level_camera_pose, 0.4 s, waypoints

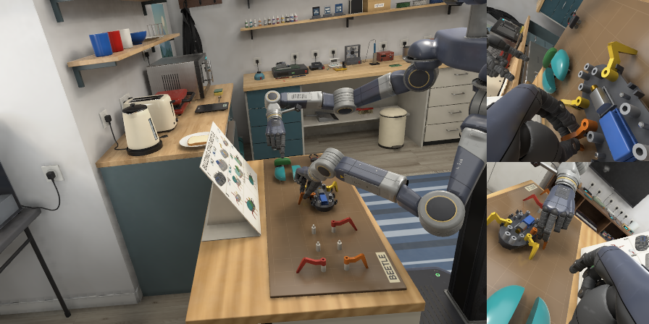R 89 539 1206, -1 97 -25, -3 -25 -97, 62, tips 15 -6 124, 15 99 125, 6 44 74, -10 40 66, -22 39 59. L 144 611 998, -33 93 14, 0 15 -99, 3, tips 15 -37 124, 24 -55 125, 6 -55 126, -10 -42 56, -22 -41 51. Base. Camera 1480, -5 42 91, 99 12 0
R522635552499597475497475403062t500500500i500500500m500500500r500500500l500500500 L536653500467593514500515401003t500500500i500500500m500500500r500500500l500500500 B500500500

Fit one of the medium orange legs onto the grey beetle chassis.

R522635551499597475497475403062m500500499l500500499 L536653500467593514500515401017t500508500i500491500m500491499r500501502l500500503
